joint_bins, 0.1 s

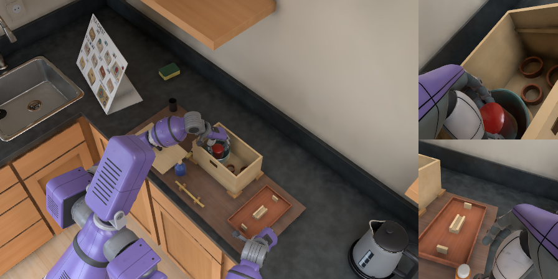R joints 117 95 -70 117 95 -64 35, 453 -352 141, 3 34 -94, 100 -8 0, 44, tips 15 17 124, 24 76 125, 6 77 125, -10 40 66. L joints 103 18 -47 75 50 -85 15, 664 60 93, -1 1 -100, -91 42 1, 45, tips 16 -16 124, 24 -75 125, 6 -76 125, -10 -43 55. Torso joints 382. Base. Camera -142 -720 1596, 43 44 -79, 72 -69 1

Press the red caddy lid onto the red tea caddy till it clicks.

128 128 128 128 128 128 128 117 128 128 128 128 128 128 128 128 128 128 128 128 126 128 128 129 127 129 128 78 128 128 128 128 128 128 128 128 128 128 128 128 128 128 128 128
